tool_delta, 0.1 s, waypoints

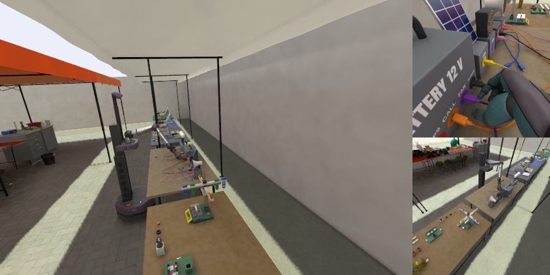R -338 832 2038, 58 79 20, 33 0 -94, 9, tips 15 30 124, 15 64 125, 6 44 74, -10 41 65, -21 39 59. Base. Camera 882, -1 27 96, 100 5 0

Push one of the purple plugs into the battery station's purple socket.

R507502503498501502501t500499501i499500500m500500500r500500500l500500501 B500500500
